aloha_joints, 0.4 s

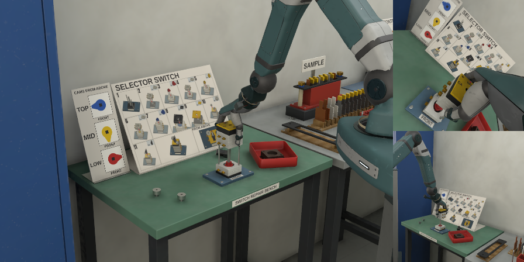R joints 60 37 123 -17 1, 327 -431 130, 1 0 -100, 49 -87 0, 53, tips 15 12 125, 24 80 125, 7 80 125. Torso joints 778. Base. Camera 698 1120 757, -16 -92 -36, -99 17 0
[1.047, 0.652, 2.140, -0.301, 0.012, 0.55, 0.015, 0.012, 0.125, 0.024, 0.080, 0.125, 0.007, 0.080, 0.125, 0.778, 0.000, 0.000, 0.000]

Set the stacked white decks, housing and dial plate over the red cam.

[1.047, 0.661, 2.138, -0.309, 0.011, 0.40, 0.016, 0.029, 0.122, 0.023, 0.071, 0.124, 0.006, 0.072, 0.123, 0.778, 0.000, 0.000, 0.000]
